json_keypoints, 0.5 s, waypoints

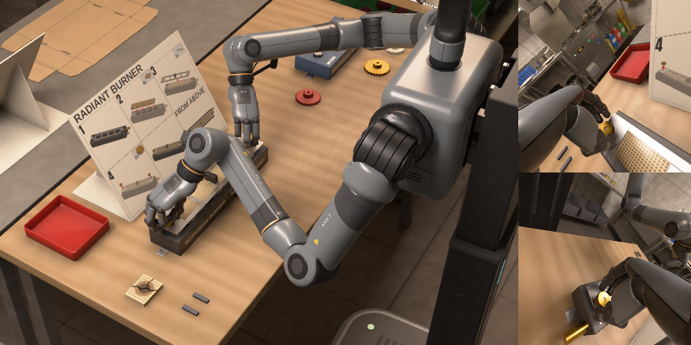R 518 -49 904, 1 0 -100, -57 82 0, 30, tips 17 23 124, 26 70 125, 6 70 124, -13 40 67. L 542 297 905, 2 -1 -100, -47 -88 0, 31, tips 17 -23 123, 26 -70 125, 6 -70 125, -13 -40 67. Camera -265 1338 2277, 35 -64 -69, -88 -48 0
{"right": {"points": [515.9, -49.9, 1023.7, 532.0, -70.0, 903.8, 503.2, -28.8, 903.6], "thumb": [16.5, 23.1, 123.6], "index": [25.6, 69.8, 124.6], "middle": [5.6, 70.1, 124.3], "ring": [-13.1, 39.8, 66.7]}, "left": {"points": [539.9, 298.8, 1024.7, 530.3, 274.6, 904.8, 554.6, 319.6, 904.7], "thumb": [16.8, -22.6, 123.2], "index": [25.6, -70.2, 124.9], "middle": [5.6, -70.3, 124.8], "ring": [-13.1, -40.3, 66.6]}}

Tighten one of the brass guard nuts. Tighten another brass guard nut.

{"right": {"points": [517.0, -50.0, 1024.6, 538.9, -61.5, 904.5, 495.3, -35.8, 904.7], "thumb": [16.7, 23.0, 123.8], "index": [25.9, 69.5, 124.7], "middle": [5.6, 69.6, 124.3], "ring": [-13.3, 39.9, 66.0]}, "left": {"points": [540.1, 296.7, 1023.7, 539.4, 271.2, 903.8, 543.1, 321.4, 903.6], "thumb": [16.8, -23.5, 124.2], "index": [25.2, -70.3, 124.9], "ring": [-13.3, -40.2, 65.9]}}
